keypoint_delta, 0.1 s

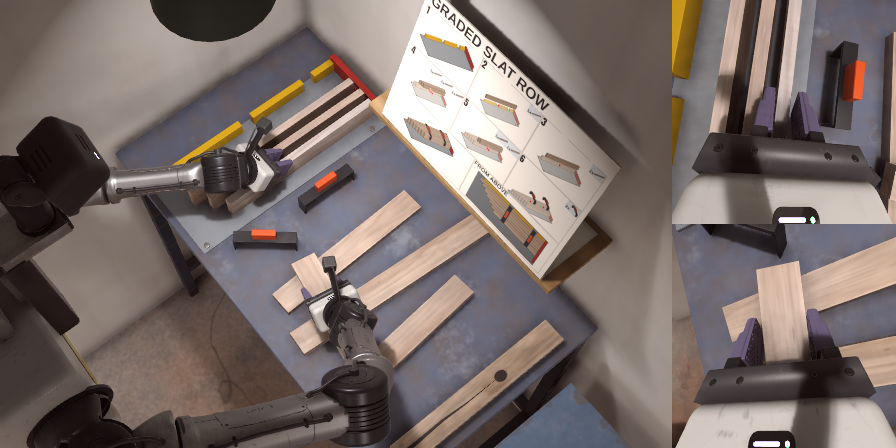R -80 1759 675, -36 65 67, 88 0 48, 53. L -170 1731 953, 60 64 48, 62 0 -78, 23. Camera 1800, -3 91 42, 100 3 0

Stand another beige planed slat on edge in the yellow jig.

R500497500509500505491500495 L500494500505499494495499507
